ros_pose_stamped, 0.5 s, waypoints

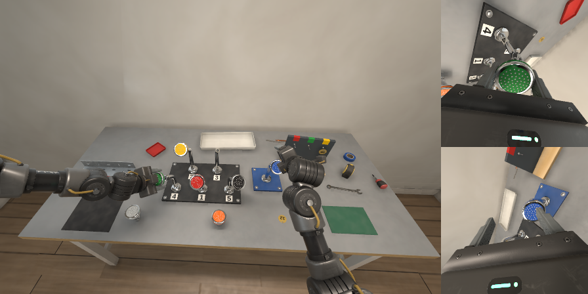R 623 -221 305, 80 0 -60, -52 -49 -70, 87. L 584 289 183, 66 -26 -71, 75 33 57, 64. Base. Head 3 45. Camera 132 4 838, 71 3 -70, 5 -100 0
right_pose: {position: {x: 0.6228, y: -0.2211, z: 0.3047}, orientation: {x: -0.772, y: 0.450, z: -0.388, w: 0.226}}
right_gripper: {position: 0.0871}
left_pose: {position: {x: 0.5836, y: 0.2888, z: 0.1835}, orientation: {x: 0.567, y: 0.730, z: 0.108, w: 0.365}}
left_gripper: {position: 0.0638}
base: {forward: 0.0000, left: 0.0000, turn_left: 0.000}
head: {pan: 0.048, tilt: 0.778}

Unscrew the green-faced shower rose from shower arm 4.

right_pose: {position: {x: 0.6226, y: -0.2209, z: 0.3049}, orientation: {x: -0.772, y: 0.450, z: -0.388, w: 0.226}}
left_pose: {position: {x: 0.5818, y: 0.2889, z: 0.1834}, orientation: {x: 0.119, y: 0.916, z: -0.095, w: 0.370}}
left_gripper: {position: 0.0542}
base: {forward: -0.0001, left: 0.0000, turn_left: 0.000}
